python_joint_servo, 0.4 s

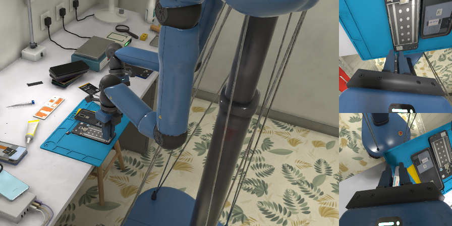R joints 1 -1 89 20 -108 14, 349 -146 38, -34 33 -88, 25 93 26, 22. L joints -32 -13 107 0 -94 -167, 310 70 48, 0 0 -100, -33 -94 0, 13. Torso joints 734. Base. Camera -130 1092 989, 17 -79 -59, -94 -30 13
right.servo_j([0.014, -0.023, 1.553, 0.354, -1.883, 0.242])
right.gripper.move(0.022)
left.servo_j([-0.563, -0.230, 1.868, 0.000, -1.639, -2.918])
left.gripper.move(0.013)
torso.move(0.734)
base.move(0.000, 0.000, 0.000)

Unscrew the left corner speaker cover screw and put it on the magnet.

left.servo_j([-0.561, -0.231, 1.865, 0.000, -1.636, -2.922])
left.gripper.move(0.000)
